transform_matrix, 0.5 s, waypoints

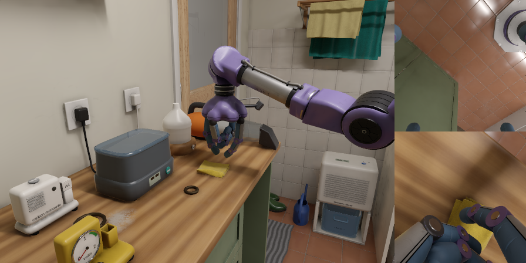R 690 -515 52, 0 0 -100, 21 98 0, 0, tips 0 22 145, 12 0 179, 0 -24 105, -27 0 179. L 444 405 245, 0 0 -100, 0 -100 0, 195, tips 0 110 179, 110 0 179, 0 -110 179, -110 0 179. Camera 389 250 379, 44 -85 -30, -89 -45 -2
right matrix: -0.977 0.213 -0.001 0.690 0.213 0.977 0.004 -0.515 0.002 0.003 -1.000 0.052; gripper: 0.000; thumb: 0.000 0.022 0.145; index: 0.012 0.000 0.179; middle: 0.000 -0.024 0.105; ring: -0.027 0.000 0.179
left matrix: 1.000 0.001 0.000 0.444 0.001 -1.000 0.000 0.405 0.000 0.000 -1.000 0.245; gripper: 0.195; thumb: 0.000 0.110 0.179; index: 0.110 0.000 0.179; middle: 0.000 -0.110 0.179; ring: -0.110 0.000 0.179

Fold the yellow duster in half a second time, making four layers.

right matrix: -0.943 0.333 -0.002 0.677 0.333 0.943 0.002 -0.518 0.002 0.002 -1.000 0.022; thumb: 0.000 0.031 0.132; index: 0.013 0.000 0.178; middle: 0.000 -0.025 0.111
left matrix: 1.000 0.001 -0.001 0.444 0.001 -1.000 0.000 0.405 -0.001 0.000 -1.000 0.245
